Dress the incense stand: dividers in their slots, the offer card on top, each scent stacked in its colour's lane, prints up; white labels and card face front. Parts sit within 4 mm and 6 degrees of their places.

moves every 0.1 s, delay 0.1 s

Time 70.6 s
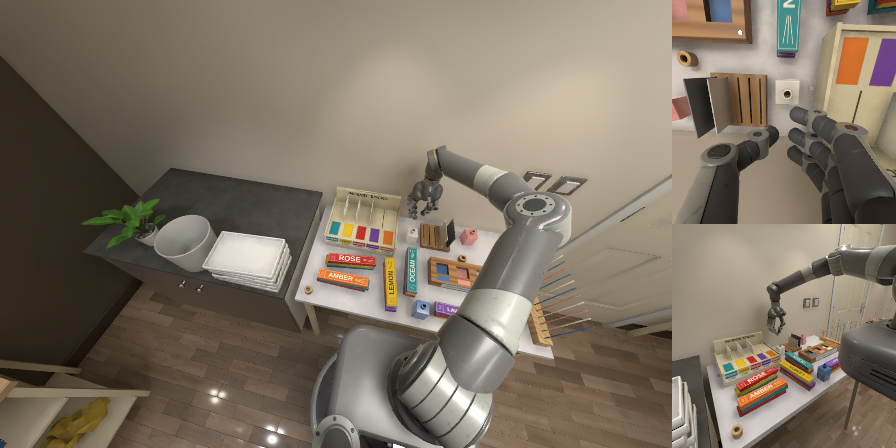C553 R602692416506600499403506522012t500481676i530516679m500516678r470516678e610591322

R556503485498500495500e513503488
R547509488499500496500
R538514490499500496500
R522514495
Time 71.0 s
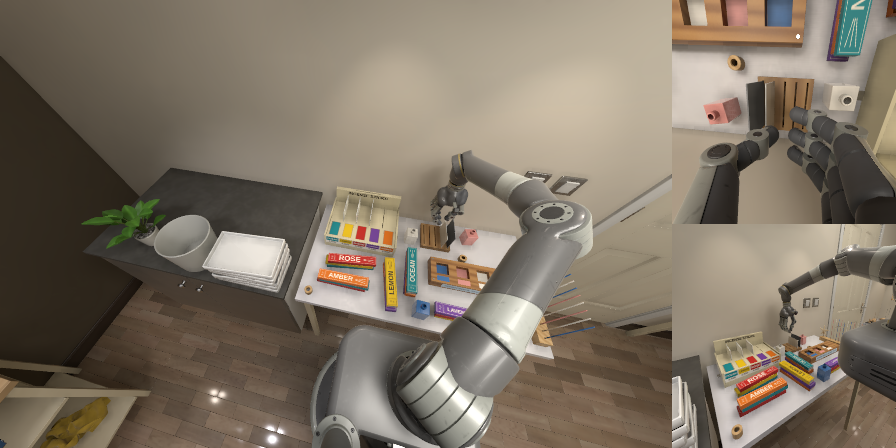C553 R625694410511599497403512522012t500481676i530516679m500516678r470516678e615594319

R509512498
R503508499
hold
R501500500
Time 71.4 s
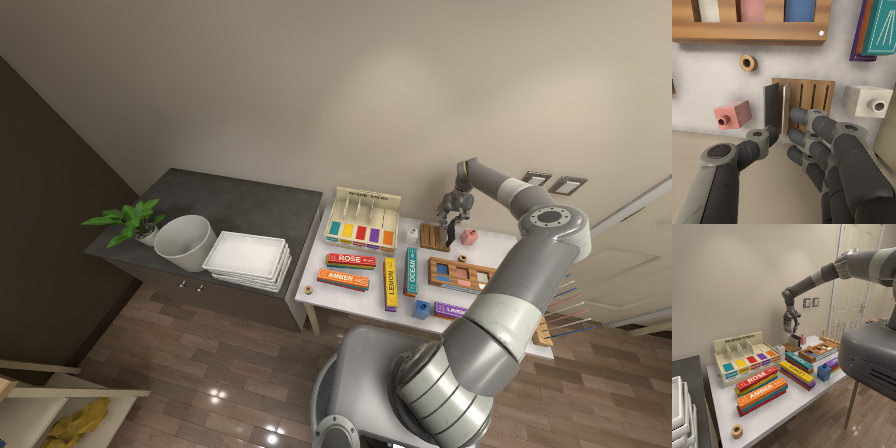C553 R630699409513599496403513522012t500481676i530516679m500516678r470516678e615596319

hold
hold
R499500500
hold
hold
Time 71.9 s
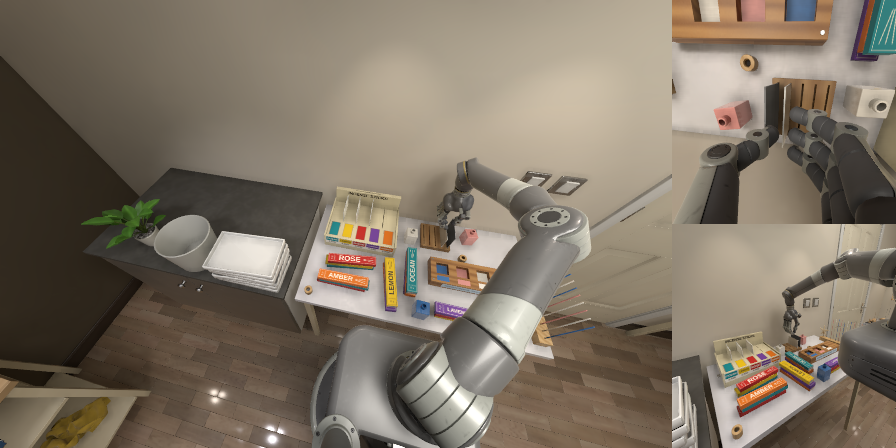C553 R630699409513599497403514522012t500481676i530516679m500516678r470516678e615596319

hold
R500502500
R500507500
R500517500
R501526500
